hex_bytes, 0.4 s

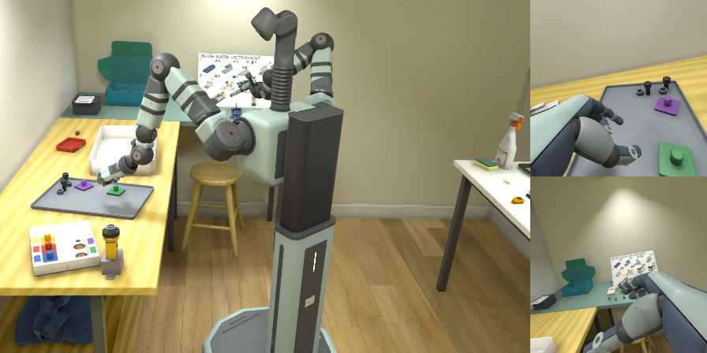R -79 600 2171, -85 42 31, 25 -20 95, 81, tips 13 -10 103, 18 89 104, 3 90 105, -11 90 102. L -490 827 1712, -25 80 54, 91 0 42, 23, tips 12 -14 105, 13 -64 105, 5 -36 62, -8 -34 55. Base. Camera 911, 3 41 91, 100 -7 0

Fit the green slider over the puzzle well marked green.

7FD8058008008008000008008008008008008008008008008008008008EC9569737247E393FB69800800800800800800800800800800800800800800800
